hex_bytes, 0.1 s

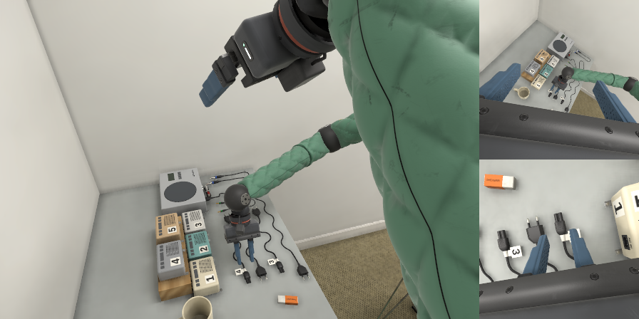R 11 778 579, 12 88 -46, -97 0 -25, 32. L 8 116 364, -41 63 67, 79 -12 60, 110. Camera 840, -1 55 83, 100 1 0

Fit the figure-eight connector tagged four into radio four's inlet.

8017FE81A800800800B5F801801801800800800000
